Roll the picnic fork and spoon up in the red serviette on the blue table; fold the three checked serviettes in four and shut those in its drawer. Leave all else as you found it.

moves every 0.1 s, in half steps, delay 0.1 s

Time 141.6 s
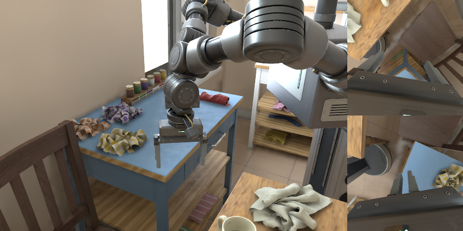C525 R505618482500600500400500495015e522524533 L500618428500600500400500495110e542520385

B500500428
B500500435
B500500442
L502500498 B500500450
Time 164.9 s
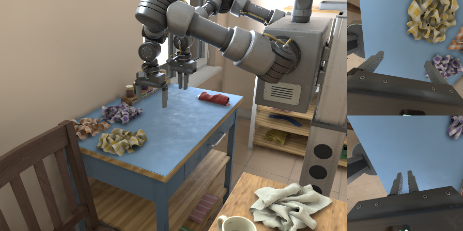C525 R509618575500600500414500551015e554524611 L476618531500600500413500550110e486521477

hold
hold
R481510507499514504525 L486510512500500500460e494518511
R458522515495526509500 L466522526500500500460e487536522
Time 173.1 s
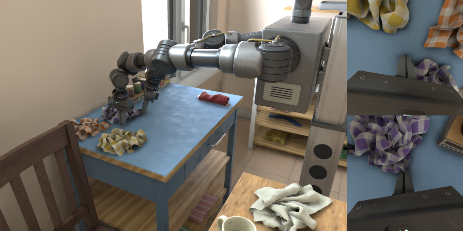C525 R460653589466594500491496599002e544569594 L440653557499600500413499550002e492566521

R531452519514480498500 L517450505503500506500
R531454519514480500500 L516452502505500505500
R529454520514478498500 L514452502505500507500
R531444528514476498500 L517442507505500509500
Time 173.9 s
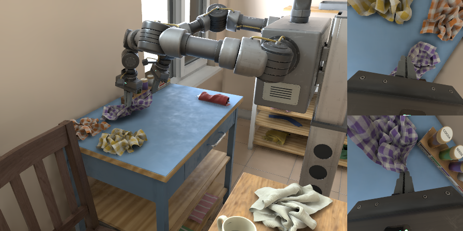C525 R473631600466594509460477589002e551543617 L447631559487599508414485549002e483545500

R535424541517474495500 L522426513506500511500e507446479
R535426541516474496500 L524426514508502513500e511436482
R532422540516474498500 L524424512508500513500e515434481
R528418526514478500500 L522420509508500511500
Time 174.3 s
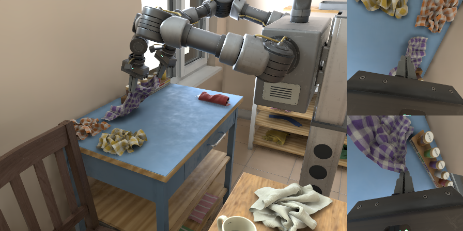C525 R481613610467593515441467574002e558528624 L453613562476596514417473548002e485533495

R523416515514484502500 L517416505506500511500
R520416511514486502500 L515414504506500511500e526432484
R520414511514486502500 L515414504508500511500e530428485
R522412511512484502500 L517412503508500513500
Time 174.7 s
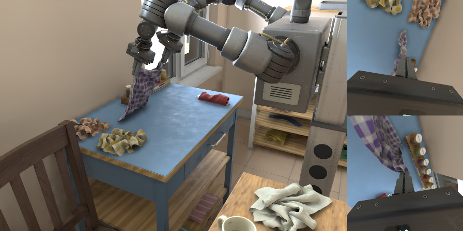C525 R487595615463591520432459560002e566515626 L457595564468593519420463546002e489520492

R522414511513486504500 L519414503506500513500
R518414511513486504500e543442493 L517414505506500511500e537438488
R518420509512486502500 L513420504506500511500e539438490
R513448506508490501500 L509448503e525464492
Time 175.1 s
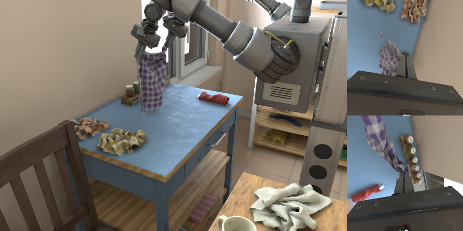C525 R491576617459588525427452548002e574502626 L461576565460589523423454544002e495507488

R504482501 L504482499
hold
hold
hold
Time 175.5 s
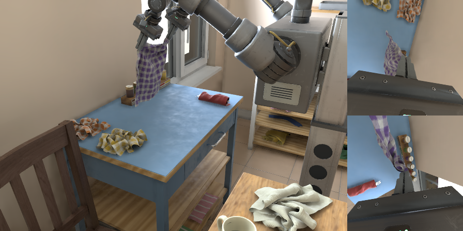C525 R493569618457587526425450543002e578498625 L462569565457587525425450544002e498502487

hold
R504498499 L504498499
R504498499 L502500500
L500500500
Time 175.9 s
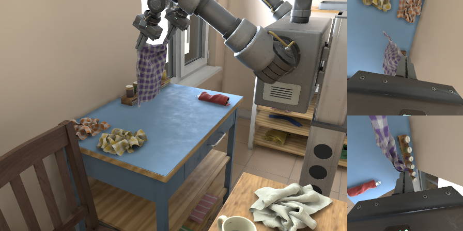C525 R493569618457587526425450543002e578498625 L462569565457587525425450544002e498502488

R500500500
hold
hold
hold
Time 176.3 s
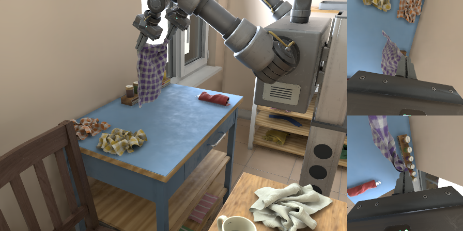C525 R493569618457587526425450543002e578498625 L462569565457587525425451544002e498502487

hold
hold
hold
hold
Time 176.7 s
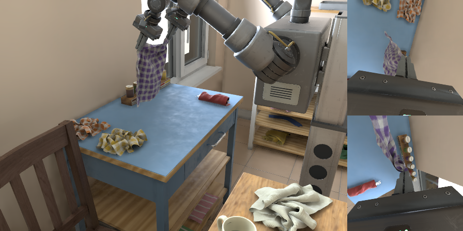C525 R493569618457587526425450543002e578498625 L462569565457587525425451544002e498502487

hold
hold
hold
hold
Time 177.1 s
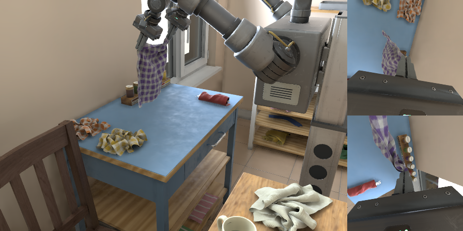C525 R493569618457587526425450543002e578498625 L462569565457587525425451544002e498502487

hold
hold
hold
hold
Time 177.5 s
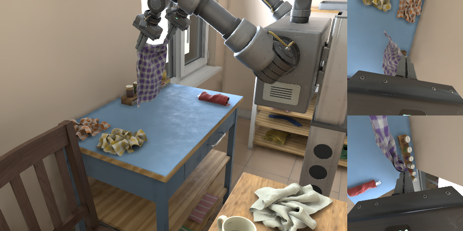C525 R493569618457587526425450543002e578498625 L462569565457587525425451544002e498502487

hold
hold
hold
hold
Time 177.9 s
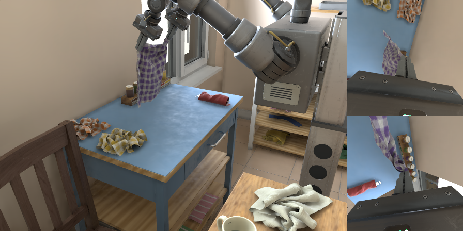C525 R493569618457587526425450543002e578498625 L462569565457587525425451544002e498502487

hold
hold
hold
R503500504 L499500496
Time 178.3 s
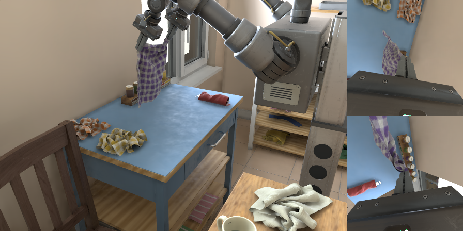C525 R493569618457587526425450543002e578498625 L462569565457587525425451544002e498502487

R505500507 L497500494
R505500507 L497498492
R505500507 L497498492
R503498508 L497500492
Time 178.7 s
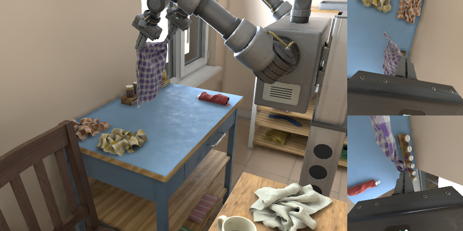C525 R494569619457587526425450543002e578498626 L462569564457587525425451544002e498502486

R503498508 L497500492
R505500507 L497500492
R505500507 L495498493
R505500507 L495498495500500502500
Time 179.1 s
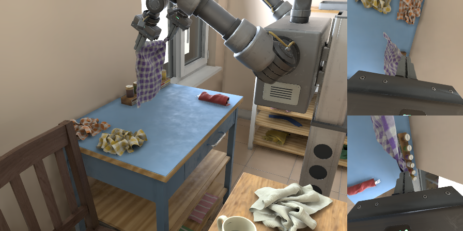C525 R495569620457587526425450543002e579498627 L461569562457587525425451544002e498502485

R505500507 L495500493
R500500498 L502500500500500500500
R497500496500500500500
hold
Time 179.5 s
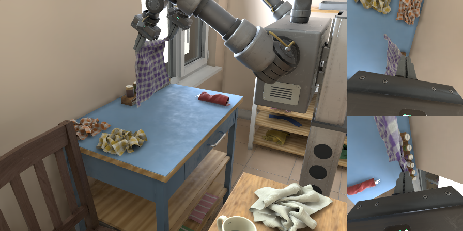C525 R495569621457587525425450543002e580498628 L461569562457587525425450544002e497502484

hold
hold
hold
hold
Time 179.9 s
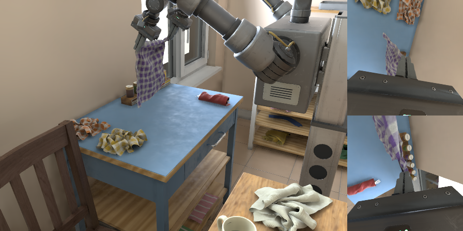C525 R495569621457587525425450543002e580498628 L461569562457587525425450544002e498502484

hold
hold
hold
hold
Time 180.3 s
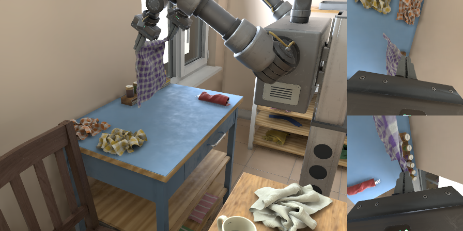C525 R495569621457587525425450543002e580498628 L461569562457587525425450544002e498502484

hold
hold
hold
hold
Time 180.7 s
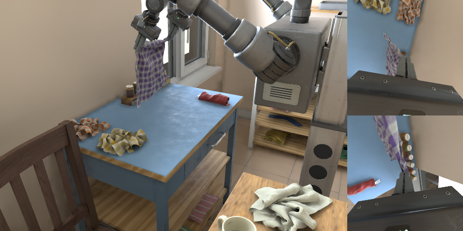C525 R495569621457587525425450543002e580498628 L461569562457587525425450544002e498502484

hold
hold
hold
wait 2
R481512511500500502500 L479512511503498504500
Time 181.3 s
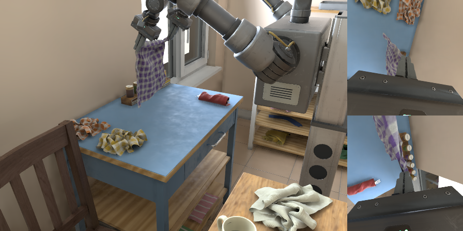C525 R495569621457587525425450543002e580498628 L461569562457587525425450544002e498502484

R461524522503500506500 L461526522503498506500
R452532528503500506500 L452534528503500506500
R452534528503500506500 L452532530503500506500
R453530525503500506500 L456530527503500506500
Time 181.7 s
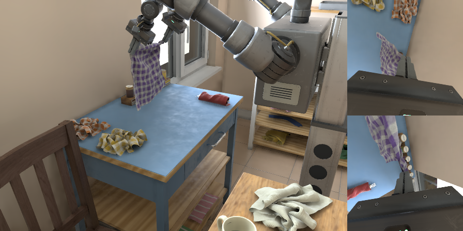C525 R487574625454585526426447543002e576503628 L452575566454585526426447542002e495507488

R457528525503500506500 L457528525505500507500
R455528525503500508500 L455528525505500507500
R459530523503500506500 L459530525503500506500
R485530508503500504500e490514500 L485532510e493514509
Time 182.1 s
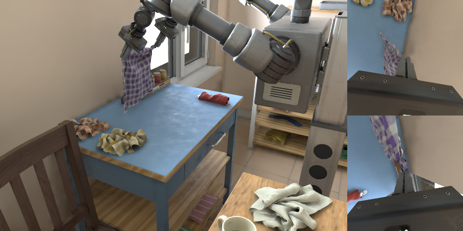C525 R477581630451583528429444542002e569510628 L443581572451582529429443541002e492513493

R515530492 L515530492
R533526481 L533526481
R537528478 L535528478
R535532480 L535532480
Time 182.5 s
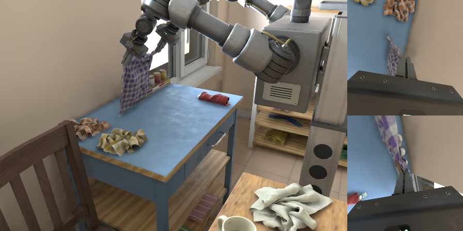C525 R480587629450582529430442541002e569512629 L446588570450582529429442541002e491516493

R535536478 L535536480
R539536478 L539536478
R541532477 L541532475
R543532475 L543532475e496504488
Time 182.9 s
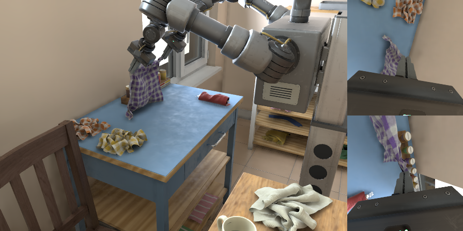C525 R486594625450582529430442541002e570514633 L453594567450582529429442541002e489518489

R541534475e500502500 L541534475e499502492
R539534478 L539532478
R541534477 L541534477
R543538475 L543538475500500500500
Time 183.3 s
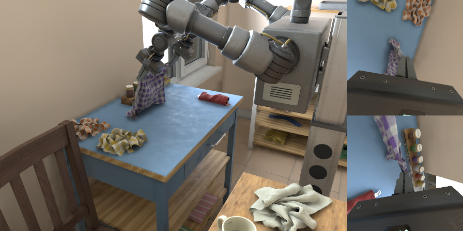C525 R496602619450582529430442541002e571514634 L463602561450582529429442541002e488519487

R543542475 L545542475
R545542475 L545544475
R544544473 L545544475
R544544473e481512483 L545542475
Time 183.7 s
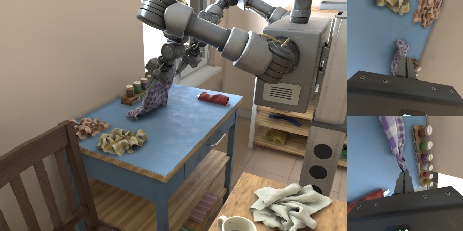C525 R505610614450582529430442541002e569517634 L471610556450581529429442540002e487522487

R545542475 L545542475
R546542473 L546544473e500514528
R545544475500500498500 L545544475
R543542475499500496500 L543542477498500498500
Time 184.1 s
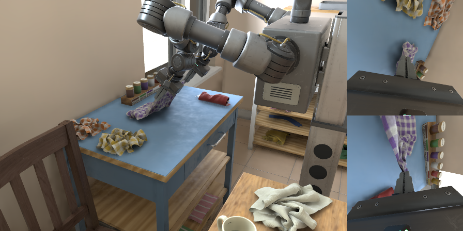C525 R516620608450582529429442541002e565521630 L482621550450581529429442540002e486526492

R541542475497500496500 L541542477497500494500
R539540478497500494500 L541540477497500494500
R539540478497500494500 L539540476497500494500
R541540477497500494500 L539540478497500494500
